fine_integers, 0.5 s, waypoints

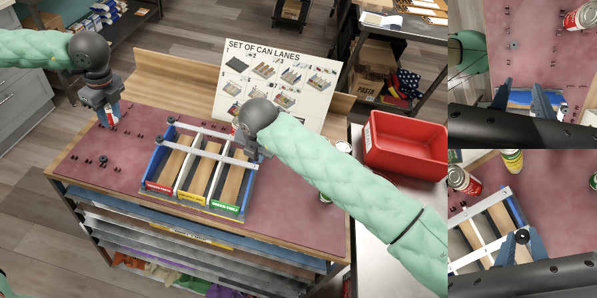R 707 -154 147, 31 0 -95, -2 -100 0, 25. L 570 252 195, 0 0 -100, 100 4 0, 36. Camera 190 -282 756, 60 27 -75, 48 -87 7
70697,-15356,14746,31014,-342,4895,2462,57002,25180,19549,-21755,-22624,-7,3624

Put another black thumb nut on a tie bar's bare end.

70763,-15587,14595,31024,-339,4897,4,57038,25212,19530,-21761,-22623,6,3624
